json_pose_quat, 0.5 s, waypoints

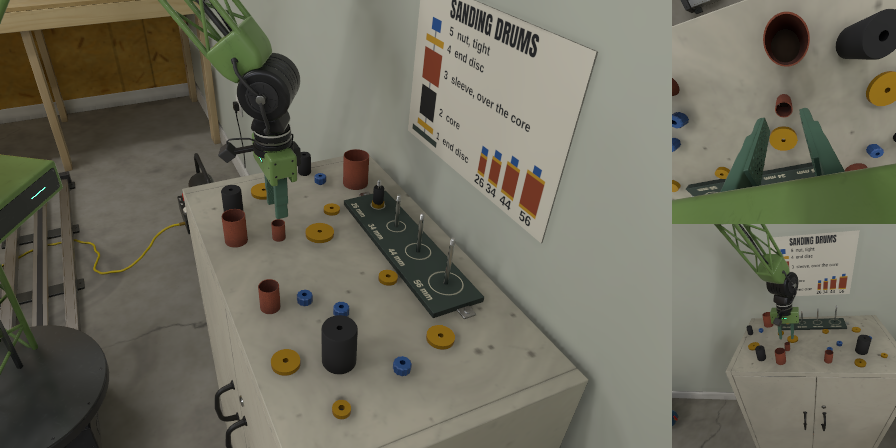R 798 33 67, 0 0 -100, -57 82 0, 40. Base. Camera 1069 -783 656, -15 79 -59, 98 20 1
{"arm": {"position": [0.798, 0.033, 0.067], "rotation": [0.000, 0.298, -0.955, -0.002], "gripper": 0.040}, "base": [0.000, 0.000, 0.000]}

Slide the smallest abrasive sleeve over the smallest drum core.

{"arm": {"position": [0.797, 0.033, 0.009], "rotation": [0.001, 0.298, -0.955, -0.002]}}
